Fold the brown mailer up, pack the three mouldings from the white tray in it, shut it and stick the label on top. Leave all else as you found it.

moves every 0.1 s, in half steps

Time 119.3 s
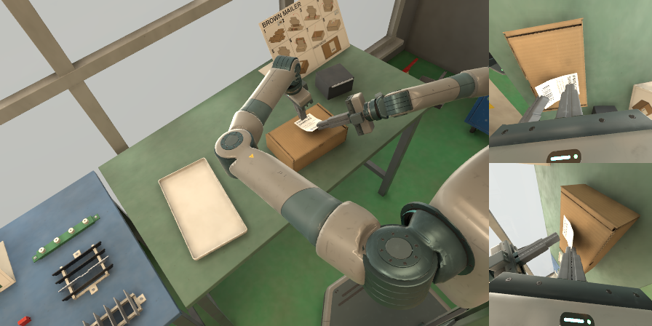C554 R541724439417551522534578448000e680685439 L530725453522597513446501584000e479658365

R504534484514500509500 L516546508
R501518492509500505500 L502542501
R500506494504500501512 L501534498
R501496498502500501500 L499520497
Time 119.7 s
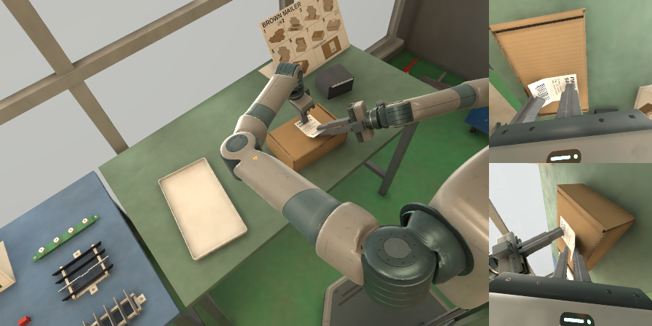C554 R541728438415547525532582452012e682692435 L531731454522597514446500584000e482662367

R503492493 L500510496
R512490479 L501498492
R525490467500500500503 L508486486e496492500
R550478465 L522486464e483488489
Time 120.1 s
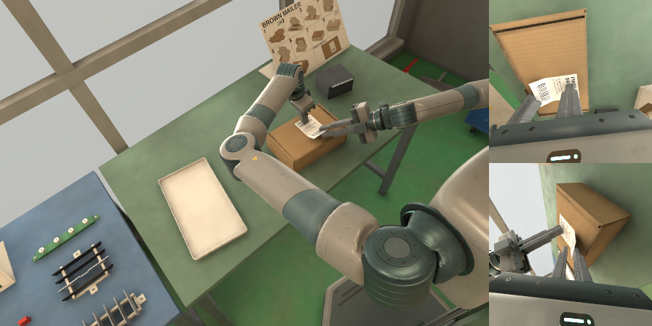C554 R543727436415547525531582452015e684692434 L531731454522597514446500584000e481662366

R573460477500500500515 L533490446e479496483
R599444510 L527506451
R615438542500500500515 L516520470
R621442576 L506522490
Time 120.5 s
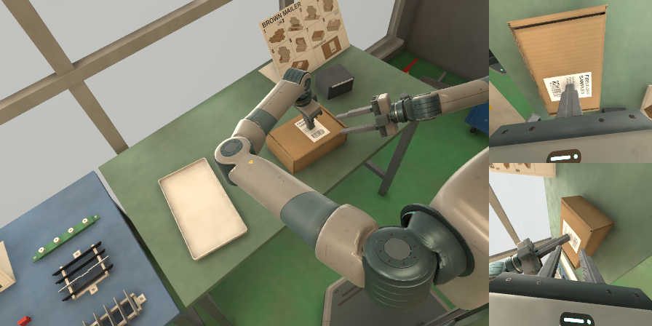C554 R561718438415547525531582452045e699683432 L536731447522597515446499584000e478662363

R616450594500500500505 L501512496
R593464587 L503498493
R565476565 L509484482
R533488536 L523484462
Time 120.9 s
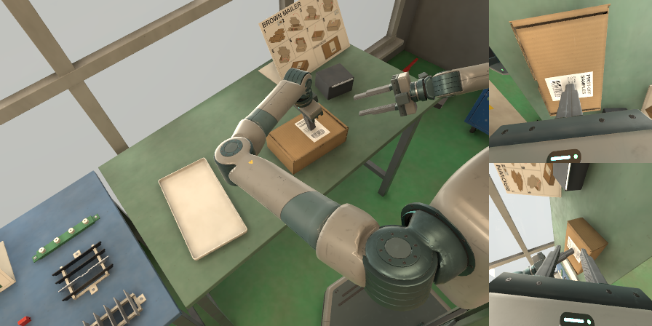C554 R576712452415547525531582452050e715665429 L537731445522597514446500584000e478663363

L531488446
R503496499 L527508451
L518522470
L506522490
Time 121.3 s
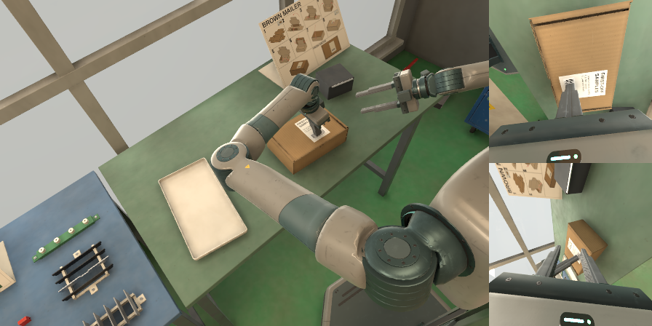C554 R577711452415547525531582452050e717663428 L541731439522597514446500584000e475664360

L501508496
L501486496
L496460494498500499517
L476438478
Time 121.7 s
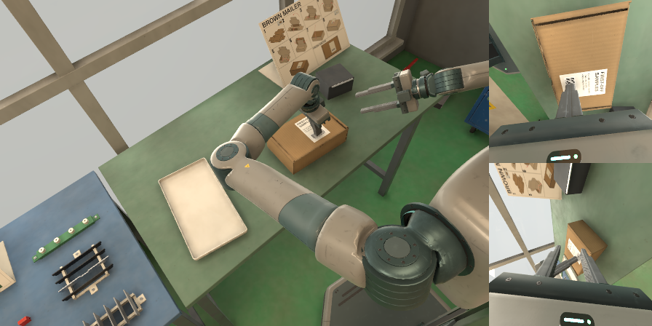C554 R577712453415547525531582452050e717663428 L541729439522597514446500584012e475663361

L450426457500500500533e450456462
L432430438e438458444
L423432432500500500517e436458437
L423434432
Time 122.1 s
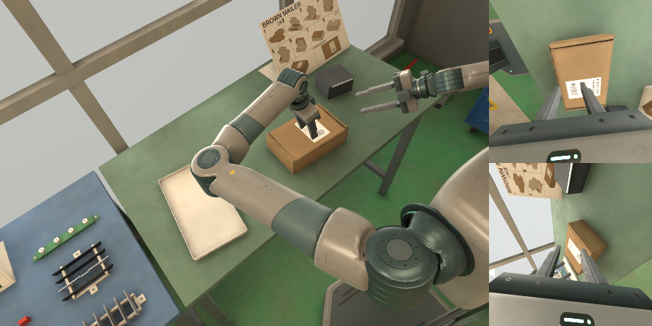C554 R577711452415547525531582452050e717663428 L530717429521597515445500584050e466656352

L427438438
L451456455
hold
hold
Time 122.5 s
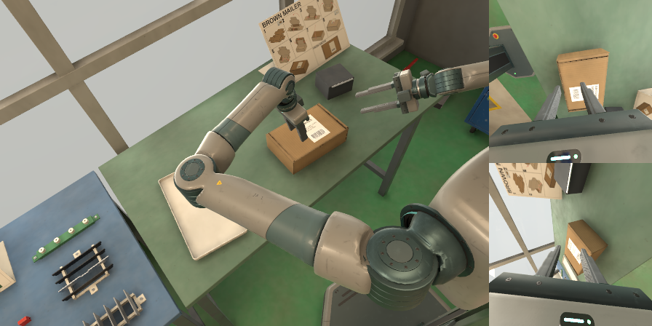C554 R577712452415547525531582452050e717663428 L522710422522597514445500584050e458652343

hold
hold
hold
hold
R498498495 L498498495
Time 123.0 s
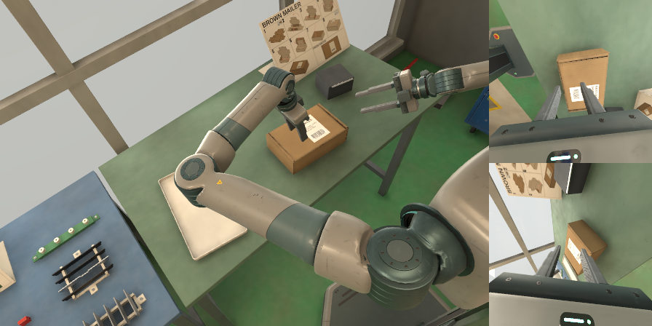C554 R577712453415547525531582452050e717663428 L522710423522597514445500584050e459652344

R498498495
hold
hold
R500498496
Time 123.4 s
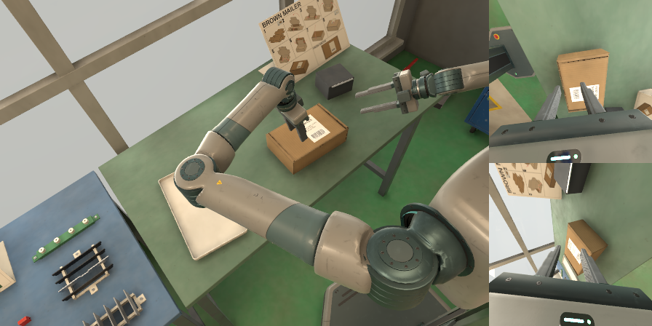C554 R577712452415547525531582452050e717663428 L522710422522597514445500584050e458652343

hold
hold
hold
hold
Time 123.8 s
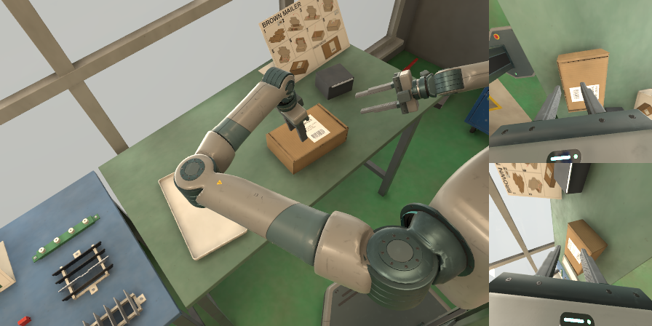C554 R577712452415547525531582452050e717663428 L522710422522597514445500584050e458652343

done
